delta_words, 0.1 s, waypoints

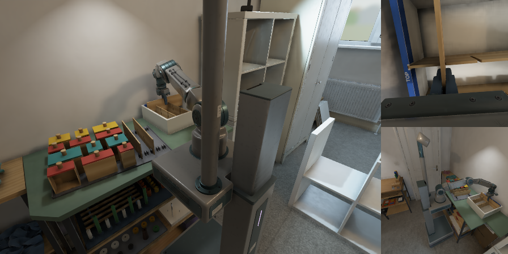R -196 512 1335, 11 99 10, 65 0 -76, 5. Base. Camera 617, -1 48 88, 100 2 0

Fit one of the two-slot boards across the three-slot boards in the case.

R left 1 down 4 tipaway 0 close 5 B500500499
